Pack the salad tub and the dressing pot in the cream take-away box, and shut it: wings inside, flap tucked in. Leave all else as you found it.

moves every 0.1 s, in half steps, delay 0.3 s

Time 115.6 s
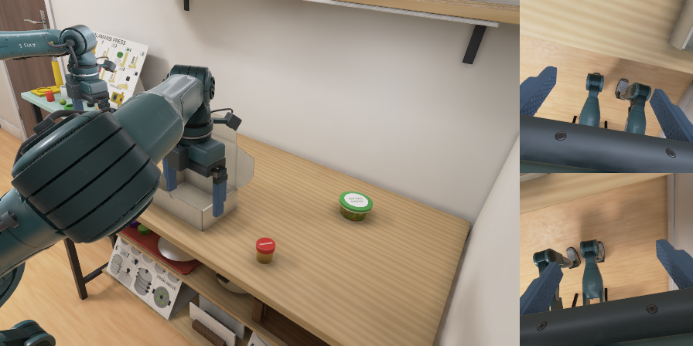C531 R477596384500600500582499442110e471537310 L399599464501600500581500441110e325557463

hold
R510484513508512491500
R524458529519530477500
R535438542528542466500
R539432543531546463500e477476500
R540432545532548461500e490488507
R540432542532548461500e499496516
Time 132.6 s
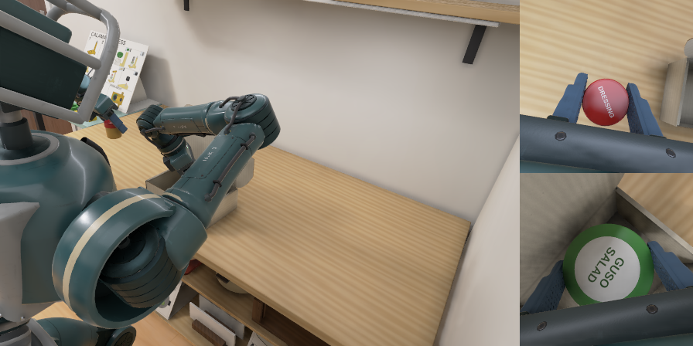C531 R472630451551584517531500405092e503561399 L407608485532584544581500442044e318583453

R500516500
hold
hold
R500496500
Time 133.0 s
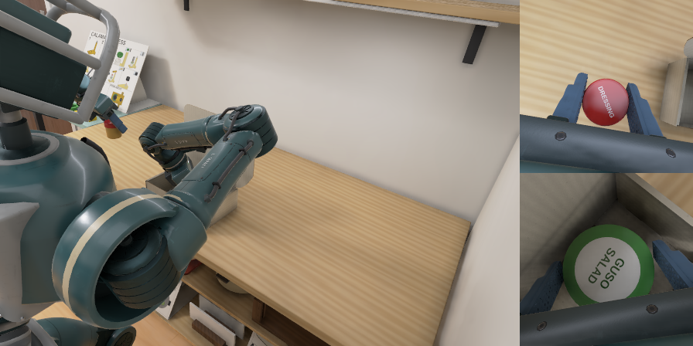C531 R472639451552584517531500405103e502567401 L407608485532584544581500442044e318583453

R500488500
R500466500
R499444499 L504500496500496500500
R494420494 L527506484500472500500
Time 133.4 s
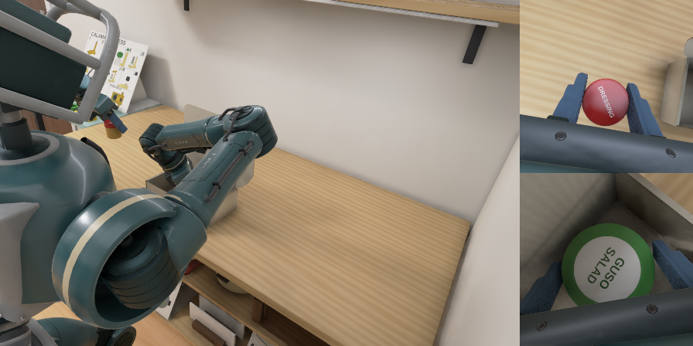C531 R472639451551584517531500405103e502567402 L407608485532584544581500442044e318583453

R497410486500498500500 L550510468501444501500e589440575
R518418464500492500500 L564514459501430501500
R542438446500486500500 L564512457501428501500
R561454434500482500500 L564514454500426500500e669432561
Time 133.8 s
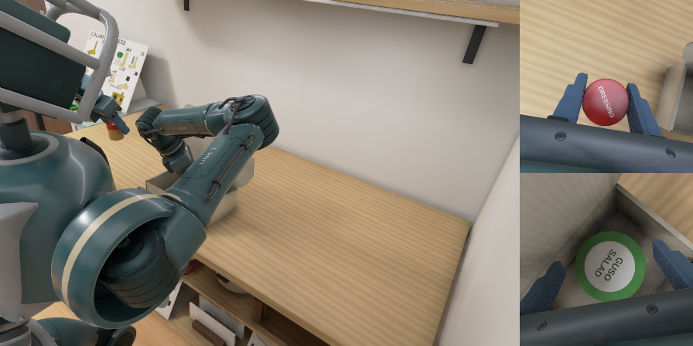C531 R471626450552584517532500405103e503561399 L410609483526584548588500453044e320581456

R571464430499480501500 L564514454500426500500e672424533
R575468425499478501500 L566514452501428499500e664416503
R577468427499476501500 L564512451501428499500e654416476
R571470435500476500500 L564512451501426499500e644428461
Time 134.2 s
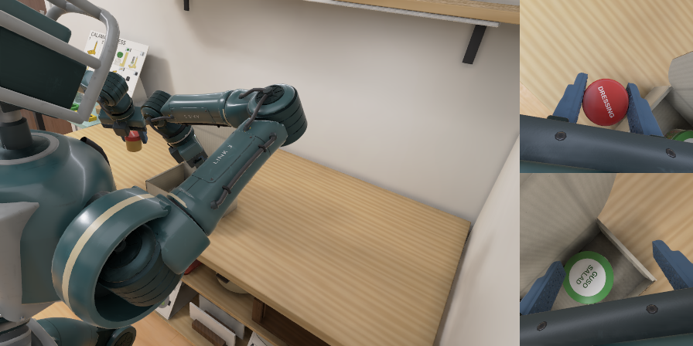C531 R481614439550584523542501409103e513552388 L423612473498584554600501503044e351566472

R563472447503484506500 L566512449501426499500e634446451
R546476464519518527500 L567514448500428497500e622468451
R532478481536552549500 L564514451500434497500e601494462
R521480495546572562500 L539510468500456500500e562506479
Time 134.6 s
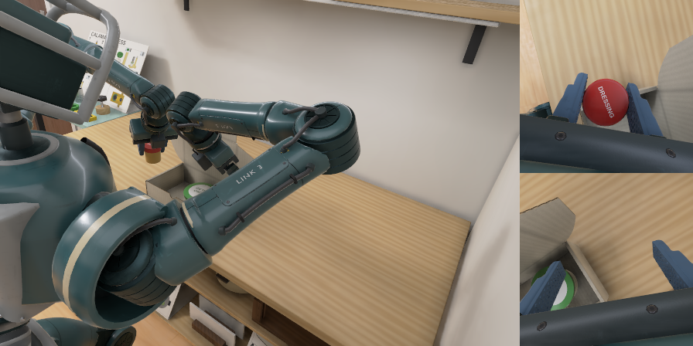C531 R496607425545584532556501417103e530551366 L437615463470583547585501553044e384550469

R514482505546576564500 L514504488
R509482511538576567500e519530443
R507482515531574572500e515528450
R507482515527574576500e512530453
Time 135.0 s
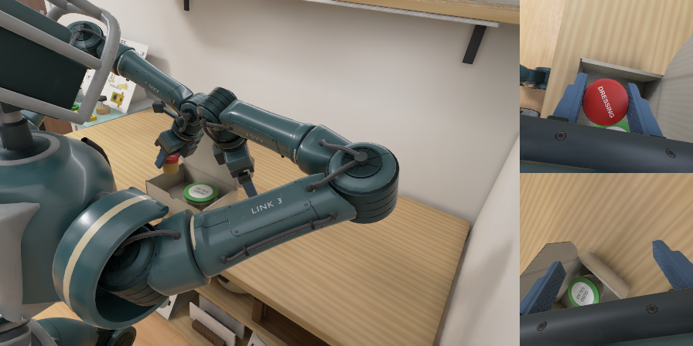C531 R503603421527587541517538409103e539557346 L447617455455583532558500581044e404547461

R507484515524574579500e511534455
R504482515517572580500
R503484517510570582500
R502484518504568585500
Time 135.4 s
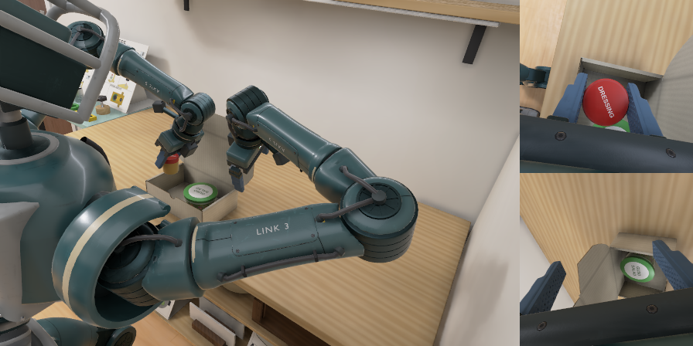C531 R504599424506585552447547429103e543563336 L447617455455584532558500581044e405547461

R502484518500566586488
R500484520494564586500
R499484521487562588470
R498486523482558591500e501510496
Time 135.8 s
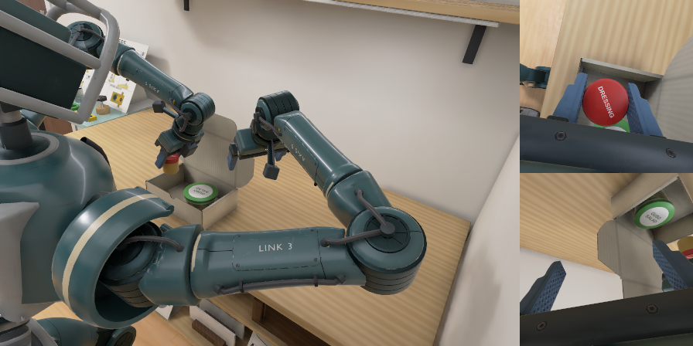C531 R504596428484579559405503470101e544569329 L447617455455584532559500581044e405547461

R496486524477554592465e501508499
R496486524473552591500
R495486526467548591474
R493486527462544591500
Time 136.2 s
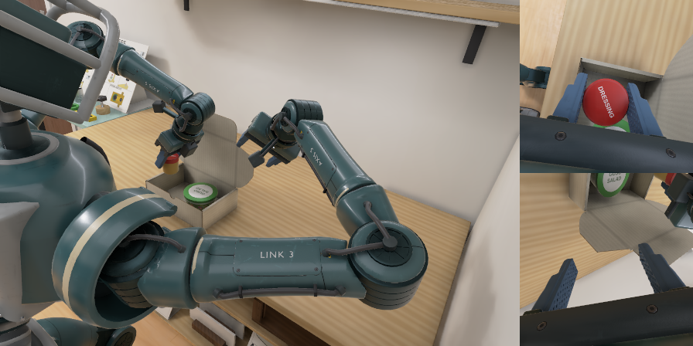C531 R504593432463567564419442513068e545573327 L447617455455584532559500581044e405547461

R491488527458538593484
R491488527455534593500
R491488530452532593500
R489488531446526590500
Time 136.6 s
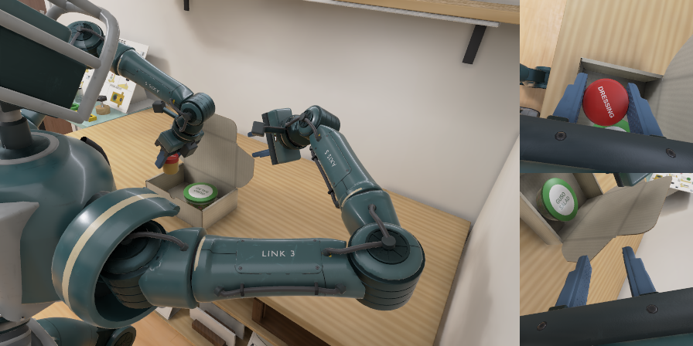C531 R502590437444553564480416551034e545576329 L447617455455584532559500581044e405547461

R486492531441518587500e501508540
R486490531439514589500e499506538
R488492530442512583500
R492494520463508553500
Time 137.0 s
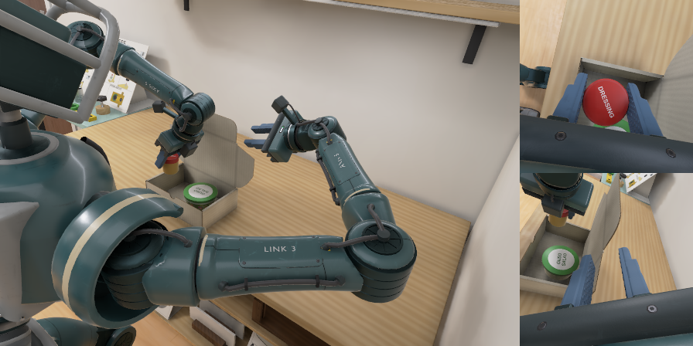C531 R500587444428533561540449576030e546579334 L447617455455584532559500581044e405547461

R496496507486504520500
hold
hold
L507536507
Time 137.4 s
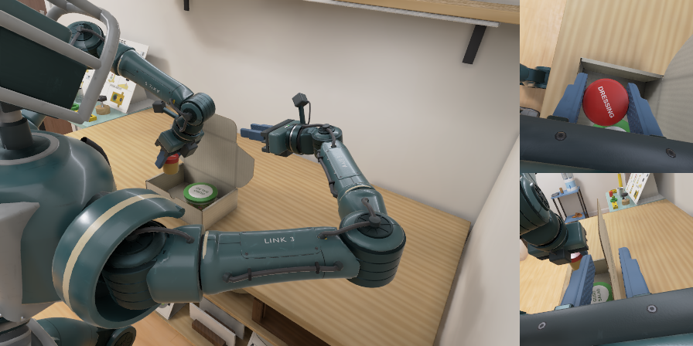C531 R498585449420518557558500581030e545580342 L447617455455584532559500581044e405547461

L512570514
L510586513500498500500
L509580508
L506570503
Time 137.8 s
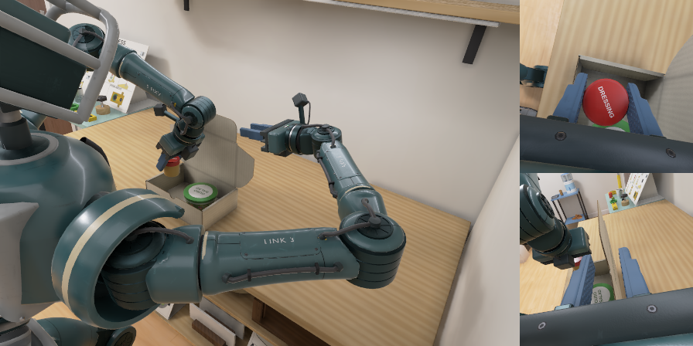C531 R497585448420517558558500581030e546580341 L448622456455584532558500581044e405548462

L501560501501502499511
L499540499
L499524499
L500510500
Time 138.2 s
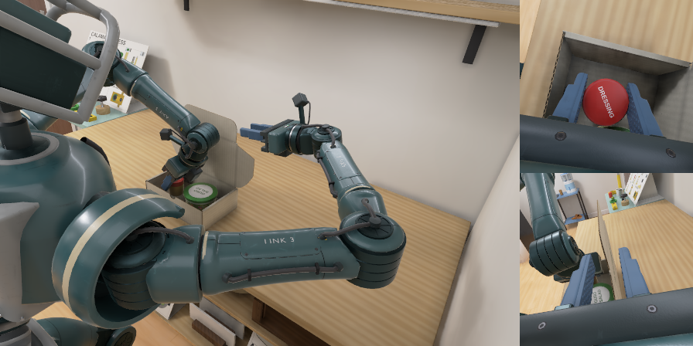C531 R497585448420517558558500581030e546580341 L450637458455584531558500582044e411557464

hold
L500498500
L500494500
L500484500
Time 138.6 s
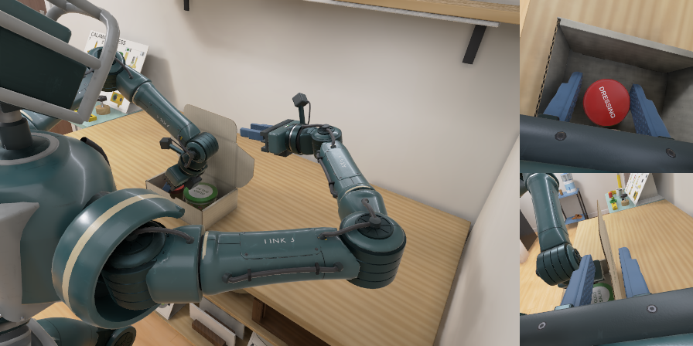C531 R497585448420517558558500581030e546580341 L449642458456584532558500581055e412561464

L500468500
L500438497e483460492
L496412496e474448489
L483408497500508500500e460446492
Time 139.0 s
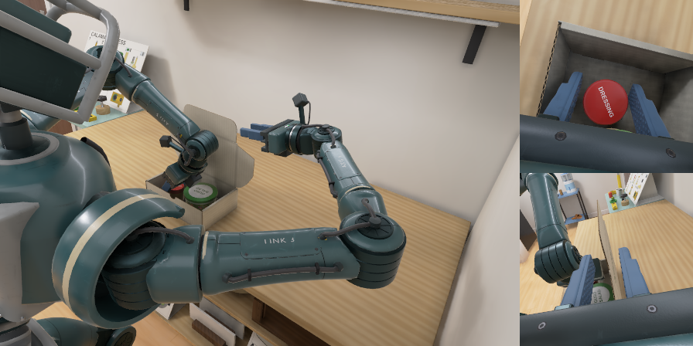C531 R497585448420517558558500581030e546580341 L449640458456584532558500581055e412560464

L466422506499520501500e443452498
L445438528499540501500
L429448551499556501500
L422456561500564500500
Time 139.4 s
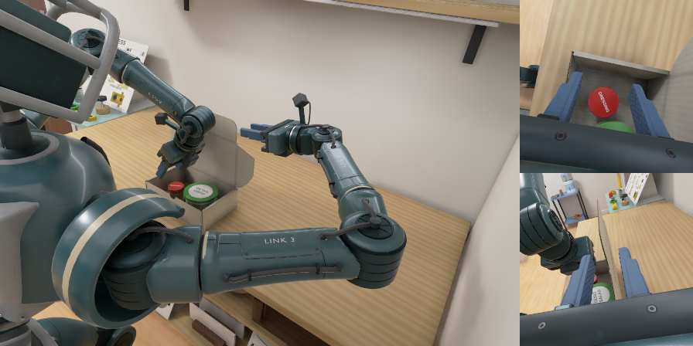C531 R498585448420517558558500581030e546580341 L447623457457584534562499579055e406551463

L426460562500566500500
L440462556499564499500
L456464552496554496497
L474468544481522482500e391532495
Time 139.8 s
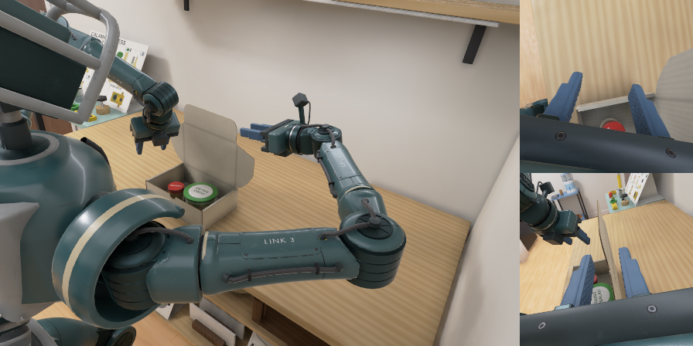C531 R497585448420517558558500581030e546581341 L433613467474584548587499549055e384544466

L488470541464486468496e414536494
L505470538453466460500e441536498
L519470538451462458497e465532502
L532472533451464458500e480528506
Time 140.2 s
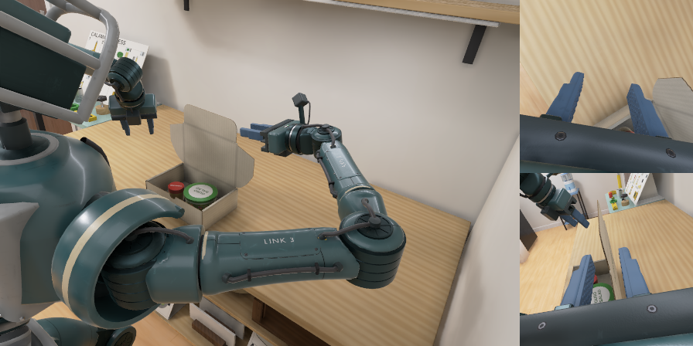C531 R497585448420517558558500581030e546580341 L425605477495589545597493524048e356549467

L539478529450464460493e492526509
L543488522447464465500e507522513
L548496516443464473492e523520517
L557504510440464478500e536518521
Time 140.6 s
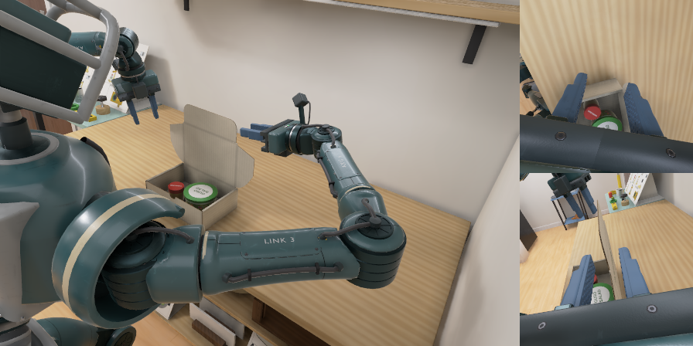C531 R497585448420517558558500581030e546580341 L429599485516598512583480553041e347556467

L560508508443468481500
L540506505463480486500
hold
hold
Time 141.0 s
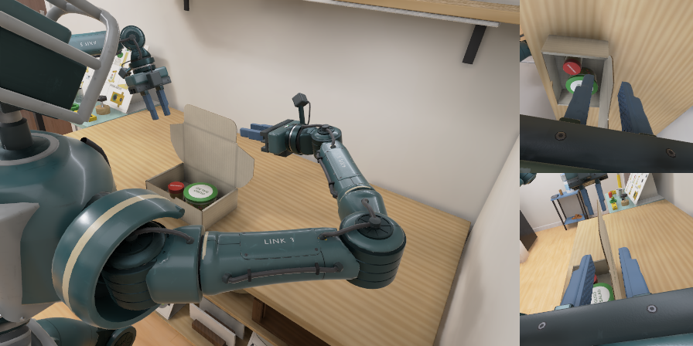C531 R497585448420518558558500581030e546581341 L440599488535591479563494578030e351560470

L500500500
R499502501
R487502504
R472500509499500501480
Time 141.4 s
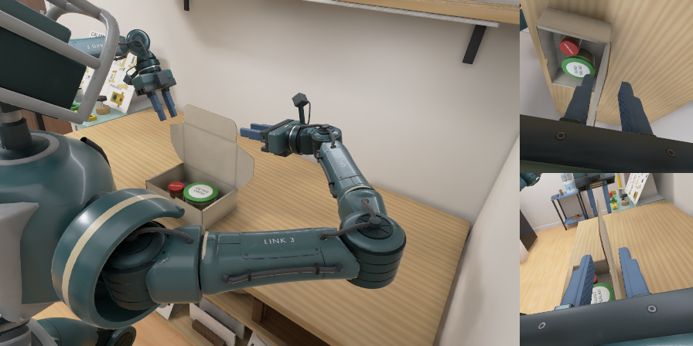C531 R497585448420517558558500581030e546580341 L443599488541587471558500581030e354563472

R463502518
R461506523
R468508522
R475506517500500500497
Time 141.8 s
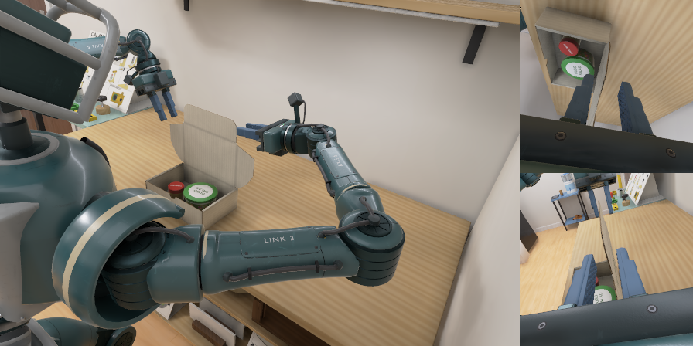C531 R494585450420517557558501581021e545580342 L443599488541587471558500581030e354563472

R487504510
R496502504501500499500
R497502497513500490500
R494500492525500480500
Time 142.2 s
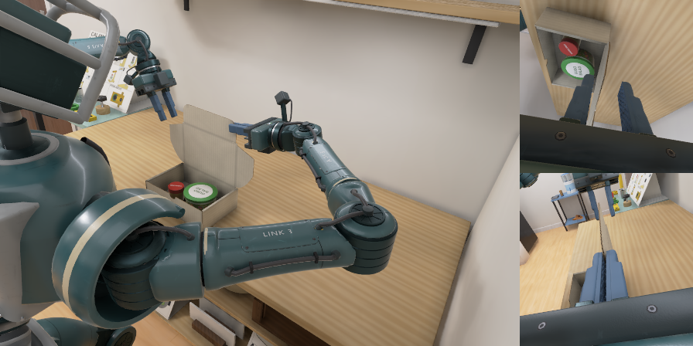C531 R488587454420517557558501581003e545580347 L443599488541587471558500581030e354563472

R490502485541500470500
R488504483550500462500
R487508482557500458500
R488514483560500455500
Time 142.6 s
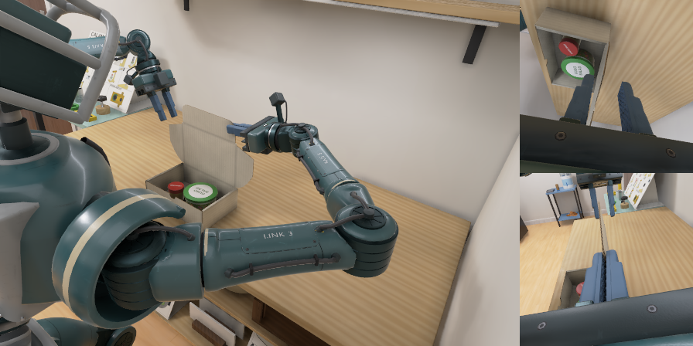C531 R487587453422518559558485580004e545581347 L443599488541587471558500581030e354563472

R488518483559500454500
R490522487559500454500
R491524489559500454500
R491526492559500454500
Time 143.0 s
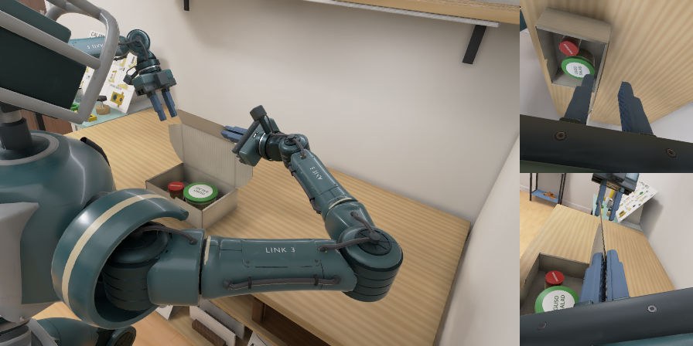C531 R484588449426513566546439564004e546587341 L443599488541587471558500581030e354563472

R493528493560498455500
R494528494560498455500
R496530499560500455500
R499528501560500455500
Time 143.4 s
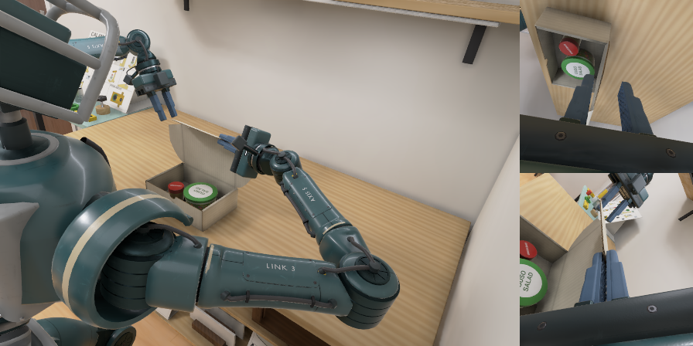C531 R482592447430507571521407530004e545596337 L443599488541587471558500581030e354563472

R499528504560498455500
R502528507556498457513
R502522507545500465500
R501516504531500477540
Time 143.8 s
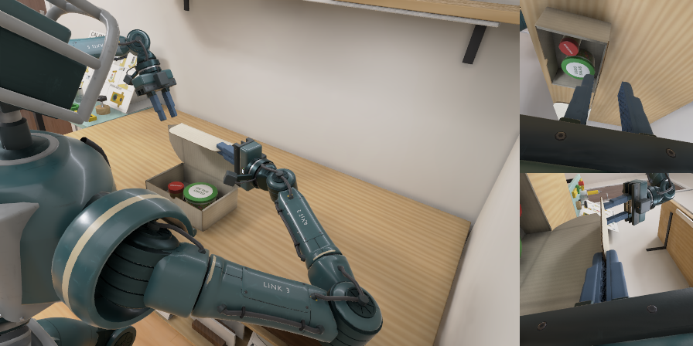C531 R482597446430497571490401486003e542610336 L443599488541587471558500581030e354563472

R499502501510500493537
R499492499490500507500
R497482497478500517500
R499476496471500522500
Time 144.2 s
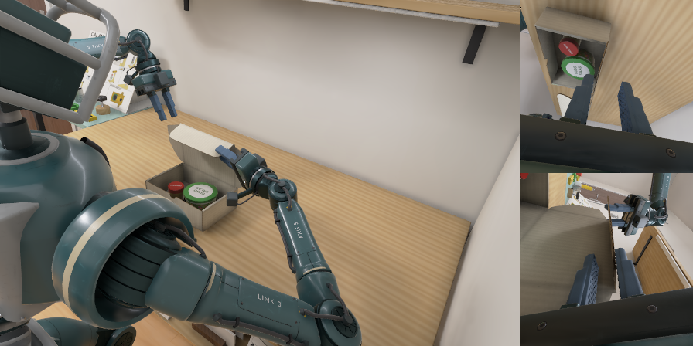C531 R483601447429491570470414459026e538622337 L443599488541587471558500581030e354563472

R497474494469500523500
R501474493471502522500
R515478479475500517500
R533480466482498510500
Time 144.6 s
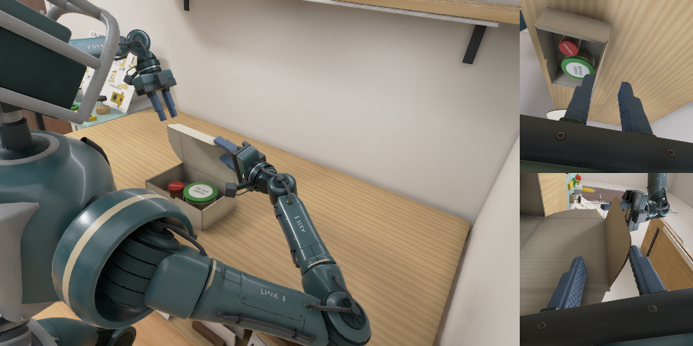C531 R482597446430495571481405474050e540617336 L443599488541587471558500581030e354563472

R540486464491494489500
R539488471502488463500
R537490482512480439500
R538492490517474422500
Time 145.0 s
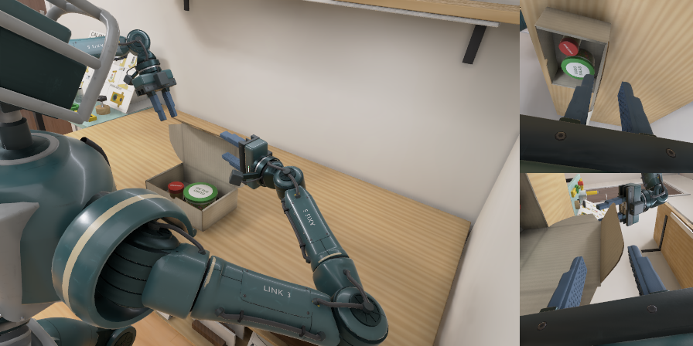C531 R486593441429499571490401490050e543609332 L443599488541587471558500581030e354563472

R535496498518472415500e509448539
R533500501518472412496e508446538
R528506502518464415500e504452548
R526510505514456419489
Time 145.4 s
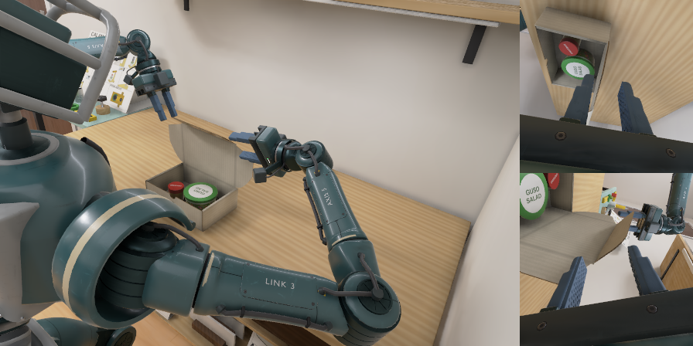C531 R494591438426528562450417477050e545600332 L443599488541587471558500581030e354563472

R521516510510448426500
R519520510507442429492
R517524511506438431500
R516522512505442435500
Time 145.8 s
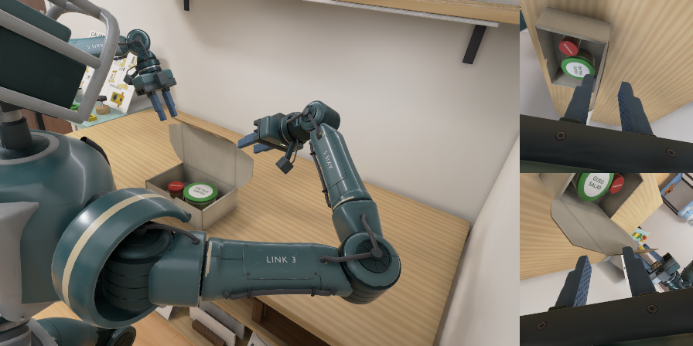C531 R500593439438562549422461451038e546590342 L443599488541587471558500581030e354562472

R510514510502462458500
R503504503501486482500
R501502499
hold
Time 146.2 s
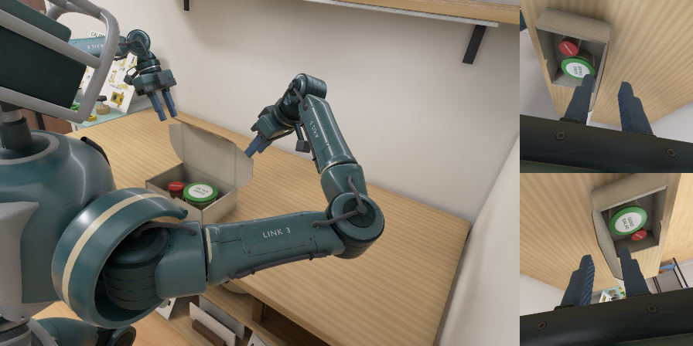C531 R504597442457585530440498420030e543583357 L443599488541587471558500581030e354562472

R499504501 L501504499
R496524510503500500500 L510524490501498499500
R492546517504498499480 L517542483503498497480
R489550517 L520546483503500497500
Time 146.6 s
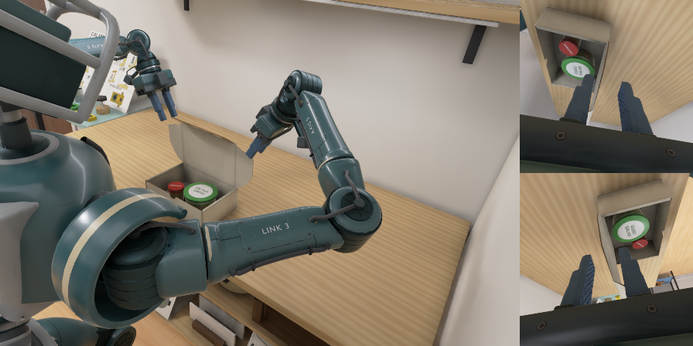C531 R504598442460587529442500419030e542582359 L443599488541587471558500581030e354562472

R489536514501500499477 L517536488501500499481
R493520507 L510520493
hold
hold
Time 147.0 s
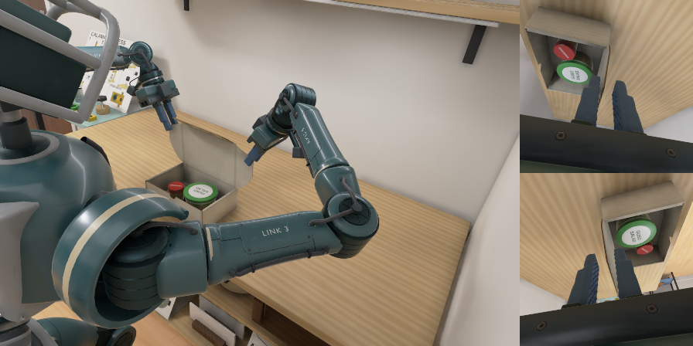C531 R502606445460587530442502418016e542585359 L446607485542587473558498582012e353565473

R499500499500502500500 L500498500500498500500
R496500496500516500500 L497500497500484500500
R491500492500532500500 L494500492501468499500
R487498487501552501500 L491500483501448499500
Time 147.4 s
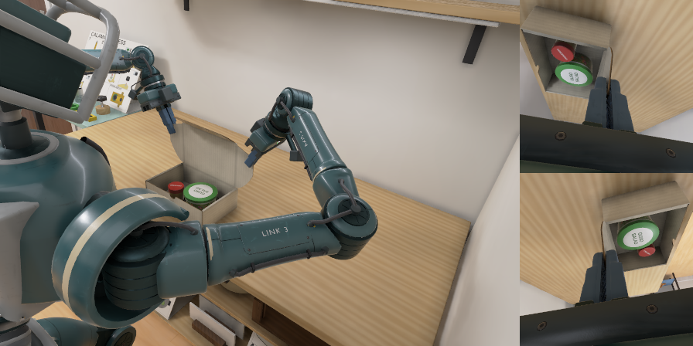C531 R502607445461587531442503419003e542586360 L447608485542587473557498582003e354565473

R481500485501568501500 L491500478499432499500e454482475
R477500486500574503500e504474479 L495500476499426499500e461480477
R476500490499576501500 L500498475499424499500e477476481
R474500495499576501500 L502498475499422499500e493468485
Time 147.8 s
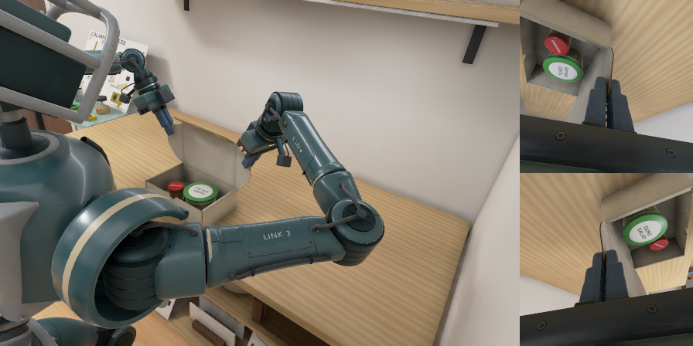C531 R500607443470586541422503438004e543586356 L446608482548586486533497594004e348565471

R474500495501576501500 L505500474499424499500e511458489
R476500499501576501500 L508500474499424499500e531450491
R475500503500578500500 L512500476497422497500e551442494
R476502507499578501500 L515500479499422499500e568436493
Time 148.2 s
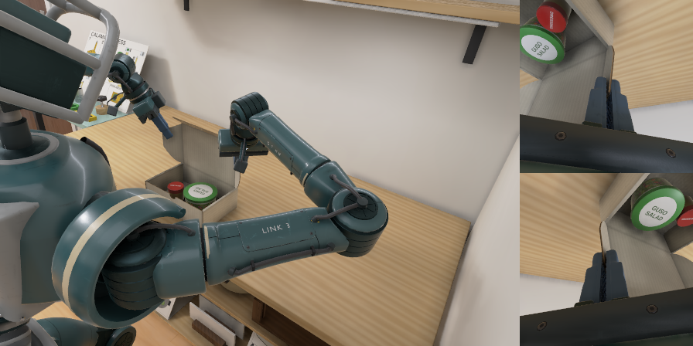C531 R495607441495586551401502487003e543580355 L446608477550586512479498598003e343560467

R478502509501576501500 L517500483499424499500e585436490
R482502510501568501500 L518500484499432499500e585444487
R486500512500558500511 L517500488500442497511
R492500509500536500500 L510500493500464497500
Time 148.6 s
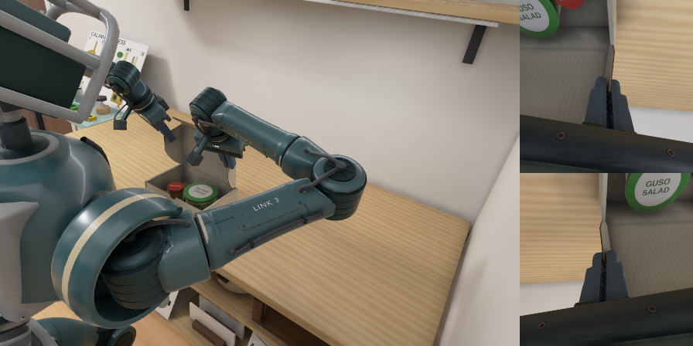C531 R490607442522585547409501541004e537573368 L448609473537585536432499573004e353548465

hold
hold
R500498497500496500515 L499498499499504501515
R506496491500484500500 L492496503499516501500
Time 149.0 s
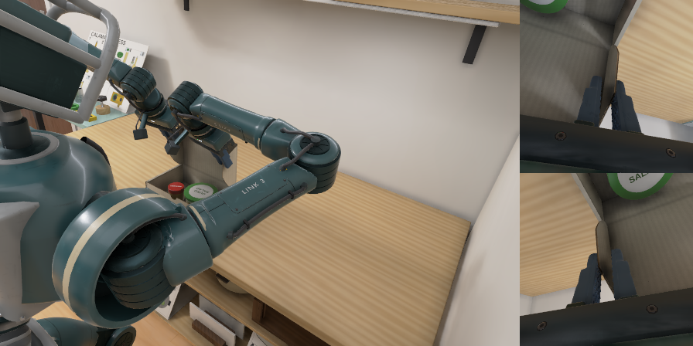C531 R487608444536585538427500569015e529569380 L451609471524585547411500546015e368539463

R511492486500470500508 L485492507500530500508
R514486483500460500500 L478486509500540500500
R515480479499456501504 L473478507500542500505
R518464470499452501500 L466464506500546500500
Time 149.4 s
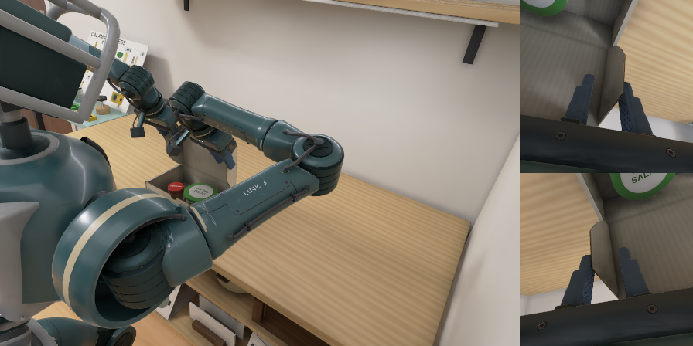C531 R488607443533585541423500563032e530569379 L449608471527586544415500552032e366540463

R519454466499456504509 L461456509497544500508
R524458476495484523500 L468462516476518499500
R528474491488518544509 L482474524455484498509e484512499
R534482502482536555500 L492482531442466499500
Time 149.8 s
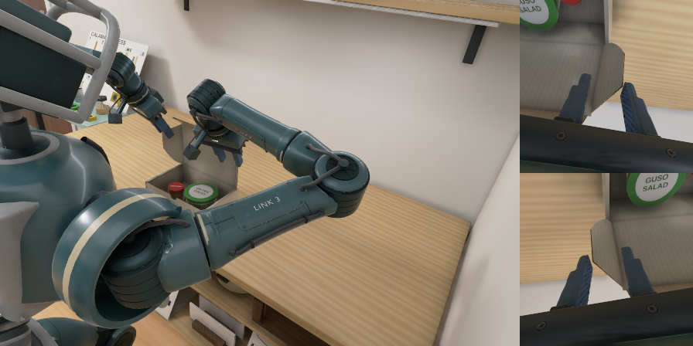C531 R491601438519585548407501535040e537571367 L443602473540585534435500576041e350548463

R534484505480540558507 L493484533441462501507
R530488509478540557500 L498488531439460502500
R529494517477540553500 L505494532442460505500
R529502522470540549500 L513504532444460512500
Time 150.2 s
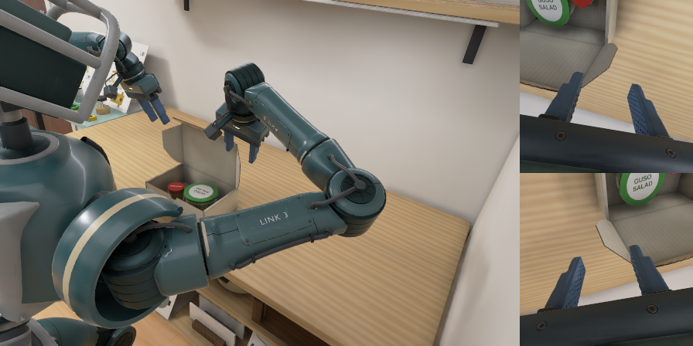C531 R497596435496592540415476546058e541573358 L439597478539592509428524565058e343552463

R527510529464538546500 L517512534445462519500
R526516536460536544500 L525516535445462525500
R526520539458536543500 L529518536447464526500
R520522539458538543500 L532522533447464523500
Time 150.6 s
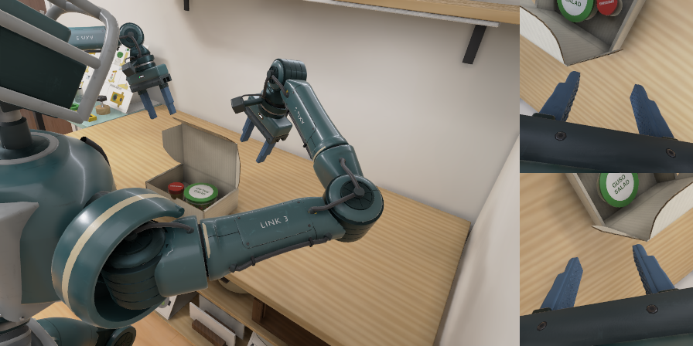C531 R503595439471592526444461573060e541576359 L441596484535592481412539528060e350553467

R515528537461536540500 L530528526449464523500e585528518
R500536531475524526500 L528536511465476516500e560526510
R486544523489512511500 L525544494485488507500
R472554515497504503500 L522554480
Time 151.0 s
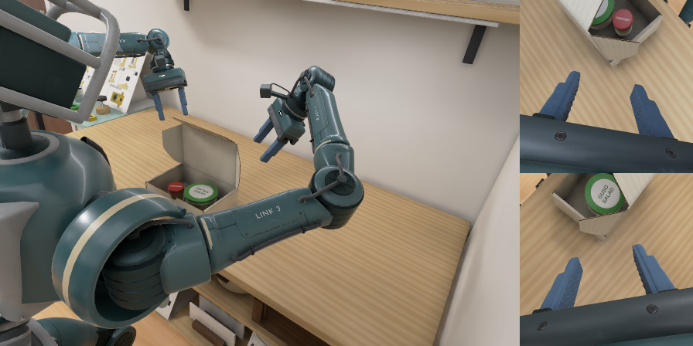C531 R508599447446584510477474594060e537579370 L447600491528584453404526490060e369556472

R466556509 L518556473
R476538505 L512538481
L504514493
R500500500
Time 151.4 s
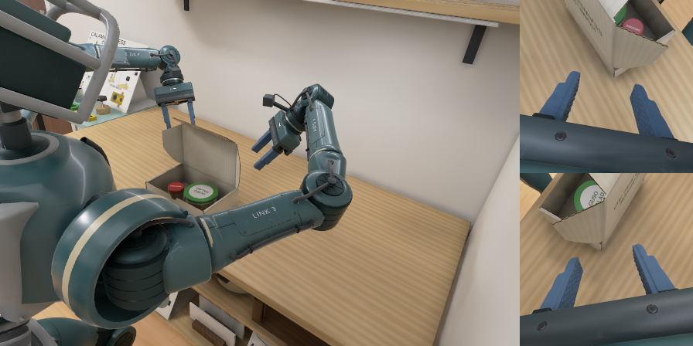C531 R504609451440579507487481597060e535584375 L452610489527580446404519480060e377561475

hold
R499500499 L500500497
R490500490503498497500 L496500487503500497500
R480500481508498494500 L490498473507498496500
R474498475510498493500 L487498468508496494500
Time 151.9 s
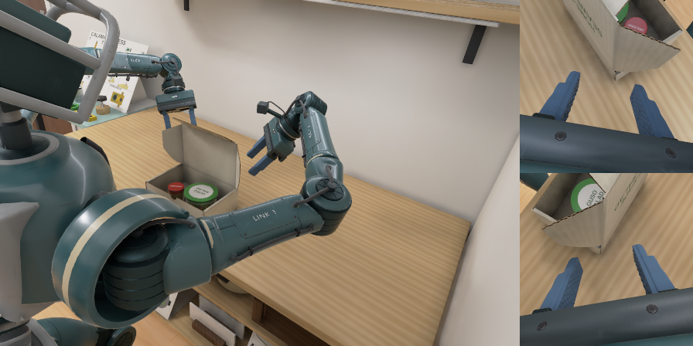C531 R502612452440580508487481597060e535587374 L453613488527580446404519480060e376562475

R474498475510498493500 L487498465510498493500
R471500481508498494500 L491500466508498494500
R467502485507498496500 L495500465507498496500
R465502493506498497500 L502502466504500496500
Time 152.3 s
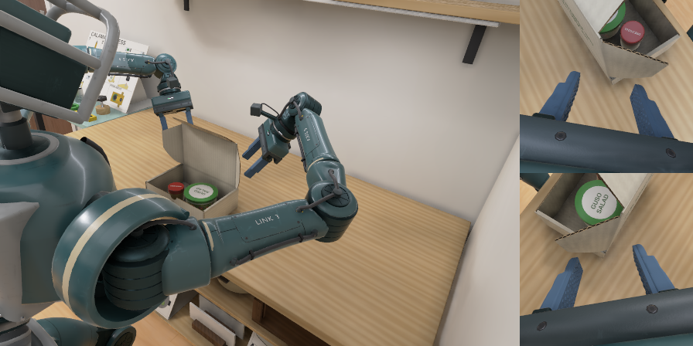C531 R499612448443581511485477596060e537587370 L451613483530581450405522479060e370560474

R466502503504500499500 L509502467504500496500
R466502512 L521502470
R468502516501500499500 L526500476501500499500e518486498
R478504512503500497500 L522502483501500499500
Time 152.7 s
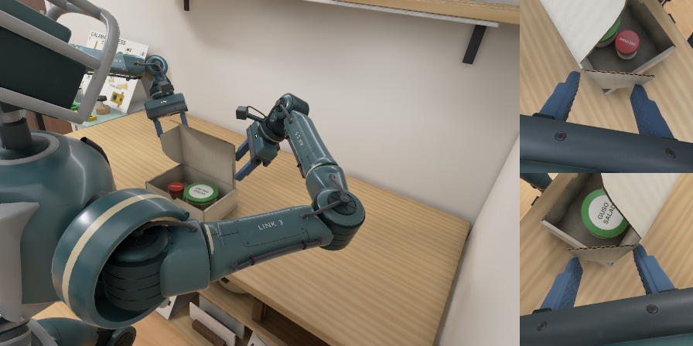C531 R492612445446583515483472595060e539588367 L450613476534582454406527480060e363559473

R487506502508500494500 L513506490507500496500
R490514490522500486500 L500514486520500488500
R488520483534498477500 L491520483532500478500e443506490
R487524479538498473500 L486520480539500474500e428516488
